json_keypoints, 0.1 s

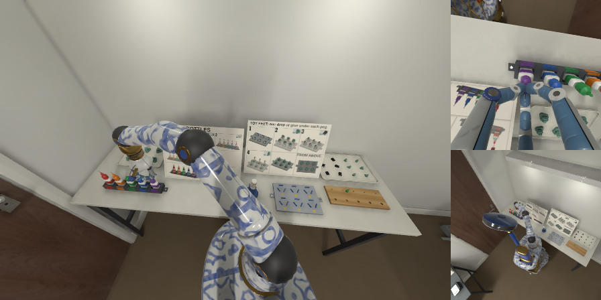R 480 407 900, -2 1 -100, 62 78 -1, 1, tips 0 -8 145, 7 4 145, -9 4 145. Base. Camera 17 134 1508, 67 -14 -73, -20 -98 0
{"arm": {"points": [482.6, 405.7, 1020.5, 473.3, 398.3, 900.6, 486.6, 415.0, 900.4], "thumb": [0.0, -8.3, 145.4], "index": [6.7, 3.9, 145.4], "middle": [-9.0, 4.1, 145.1]}, "base": [0.0, 0.0, 0.000]}

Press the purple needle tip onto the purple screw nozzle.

{"arm": {"points": [482.9, 406.0, 1011.2, 473.7, 398.9, 891.4, 486.2, 414.5, 891.1], "thumb": [-1.0, -4.3, 143.5], "index": [2.8, 1.2, 143.7], "middle": [-3.5, 1.2, 142.3]}, "base": [0.0, -0.2, 0.000]}
